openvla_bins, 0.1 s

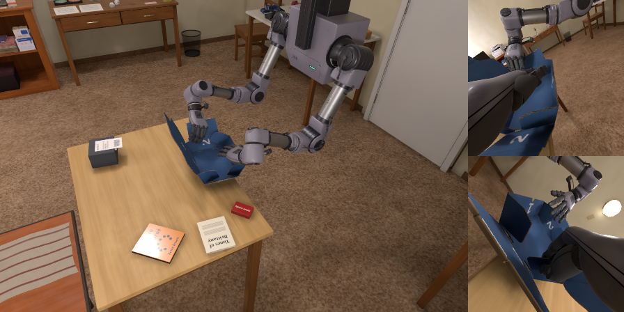R -169 -71 1467, -25 92 30, 56 39 -73, 0, tips 15 39 123, 21 51 125, 5 51 124, -11 51 121, -28 48 110. L 25 41 1342, 0 62 79, 55 66 -51, 29, tips 56 -104 74, 30 -143 97, 5 -154 102, -20 -145 97, -44 -122 85. Base. Camera 1702, 2 -77 -64

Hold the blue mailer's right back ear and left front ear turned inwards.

130 130 131 124 121 139 0 128 128 128 128 128 128 128 128 128 128 128 128 128 128 128 128 128 128 128 128 128 78 128 128 128 128 128 128 128 128 128 128 128 128 128 128 128 128 128 128
